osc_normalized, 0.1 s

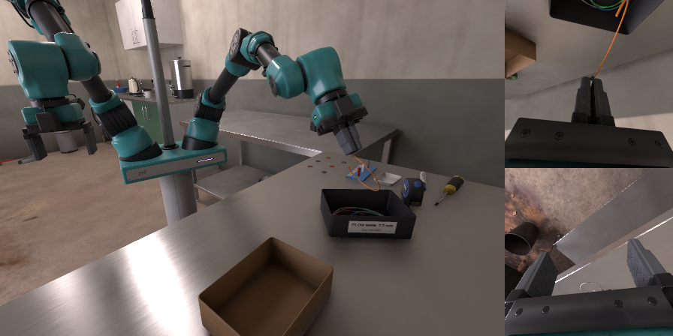R 551 -327 203, 0 0 -100, 20 98 0, 94. L 913 207 205, 59 0 -80, 33 91 25, 2. Camera 1243 -209 363, -82 44 -37, 49 87 -4

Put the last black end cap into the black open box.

[0.000, 0.000, 0.000, 0.000, 0.000, 0.000, -1.00, 0.013, 0.077, -0.039, 0.009, -0.002, -0.001, 0.99]
